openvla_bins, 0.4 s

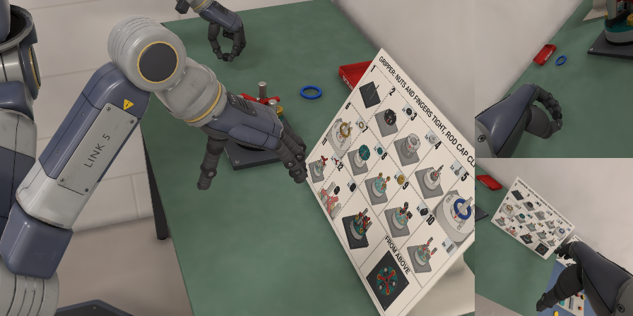R 14 19 820, 2 77 64, 96 -19 20, 96, tips 15 -12 123, 21 106 124, 4 106 125, -13 107 122, -28 104 102. L -25 -262 1595, 3 78 63, -99 -5 11, 12, tips 15 -30 124, 24 -56 126, 7 -57 125, -10 -43 56, -22 -42 51. Base. Camera 865, -2 -77 -64

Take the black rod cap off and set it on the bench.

128 128 128 128 128 128 255 128 128 128 128 128 128 128 128 128 128 128 128 128 128 128 123 132 158 129 119 121 0 128 128 128 128 128 128 128 128 128 128 128 128 128 128 128 128 128 128
